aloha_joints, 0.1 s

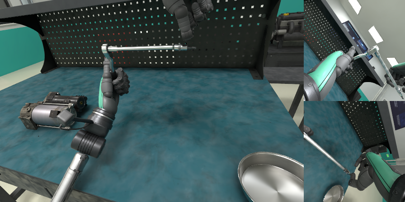R joints 144 -7 -90 52 84 -103 44, 578 66 1086, -7 -34 -94, 99 5 -9, 12, tips 18 28 107, 17 66 108, 6 44 74, -10 40 66, -22 39 60. L joints 23 23 1 118 -8 3 121, 612 219 1011, 55 -74 40, -64 -67 -38, 0, tips 54 -100 78, 23 -41 57, 6 -39 52, -12 -38 48, -29 -41 48. Torso joints 108. Head 19 13. Camera 237 30 1156, 80 32 -51, 31 -95 -10
[0.409, 0.394, 0.022, 2.054, -0.133, 0.053, 2.104, 0.00, 0.054, -0.100, 0.078, 0.023, -0.041, 0.057, 0.006, -0.039, 0.052, -0.012, -0.038, 0.048, -0.029, -0.041, 0.048, 2.518, -0.127, -1.563, 0.916, 1.463, -1.804, 0.767, 0.13, 0.018, 0.028, 0.107, 0.017, 0.066, 0.108, 0.006, 0.044, 0.074, -0.010, 0.040, 0.066, -0.022, 0.039, 0.060, 0.108, 0.332, 0.232]

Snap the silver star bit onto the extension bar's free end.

[0.347, 0.469, 0.024, 2.173, -0.076, -0.142, 2.150, 0.00, 0.054, -0.100, 0.078, 0.023, -0.043, 0.057, 0.005, -0.043, 0.053, -0.013, -0.040, 0.046, -0.030, -0.042, 0.048, 2.515, -0.059, -1.516, 0.988, 1.470, -1.767, 0.855, 0.13, 0.018, 0.027, 0.107, 0.017, 0.067, 0.108, 0.006, 0.044, 0.074, -0.010, 0.040, 0.065, -0.021, 0.039, 0.059, 0.108, 0.332, 0.233]
